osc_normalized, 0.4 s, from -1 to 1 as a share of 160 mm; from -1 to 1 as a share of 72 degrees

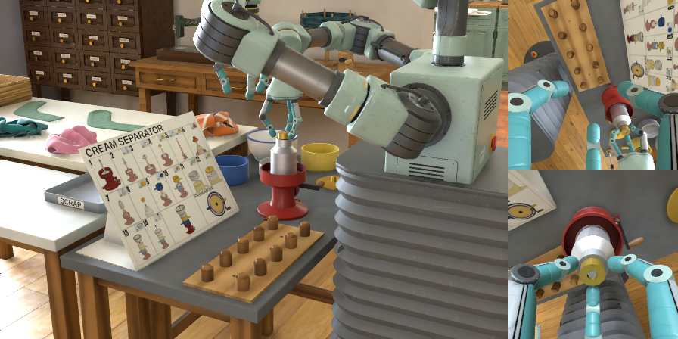R 466 -151 218, 0 0 -100, -83 -56 1, 40, tips 0 -28 146, 24 14 146, -24 14 146. L 437 109 382, 0 0 -100, 98 19 0, 67, tips 0 42 146, 36 -21 146, -36 -21 147. Base. Camera -263 1374 675, 45 -84 -32, -88 -47 0

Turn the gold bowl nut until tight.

[-0.001, -0.001, 0.000, 0.003, 0.000, 0.611, 0.44, 0.000, 0.000, 0.000, 0.000, 0.000, 0.000, 0.000, 0.000, 0.000, 0.000, 0.000, 0.000, 0.000, 0.000, 0.000, 0.05, 0.000, 0.000, 0.000, 0.000, 0.000, 0.000, 0.000, 0.000, 0.000, 0.000, 0.000, 0.000]
